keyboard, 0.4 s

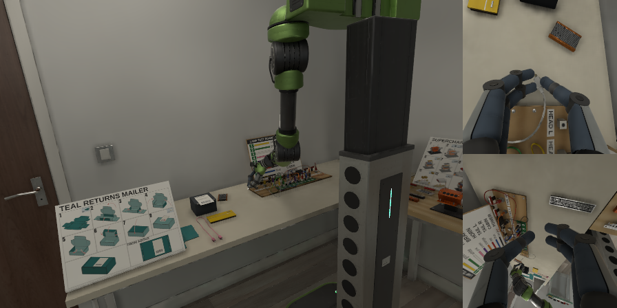R 753 368 1499, -39 92 8, 57 31 -77, 16, tips 0 -17 145, 12 16 147, -12 16 147. L 67 525 1365, -60 79 -15, -39 -12 91, 6, tips 0 9 145, 12 -17 147, -12 -10 145. Base. Camera 604, -2 23 97, 100 9 0

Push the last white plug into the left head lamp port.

R> x1 L> d14 r9 w22 i11 q9 l5 x6
